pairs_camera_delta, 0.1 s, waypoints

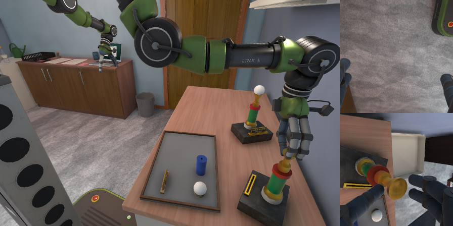R 305 99 441, -12 99 -6, -19 -8 -98, 35, tips 0 -26 145, 12 26 146, -12 25 146. L -420 -313 1177, 2 87 50, -44 46 -77, 126, tips 0 75 145, 12 -74 147, -12 -74 147. Base. Camera 535, -2 -86 -50

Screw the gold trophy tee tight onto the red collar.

R: position x=-2 y=+1 z=-1 rotation rx=+1.5 ry=-39.5 rz=-22.7 grip=+1 thumb thumb_x=+0 thumb_y=-1 thumb_z=+0 index index_x=+0 index_y=+0 index_z=+0 middle middle_x=+0 middle_y=+1 middle_z=+0 | L: position x=+0 y=+0 z=+0 rotation rx=+0.1 ry=+0.0 rz=-0.1 | base forward=+0 left=+0 turn_left=+0.0
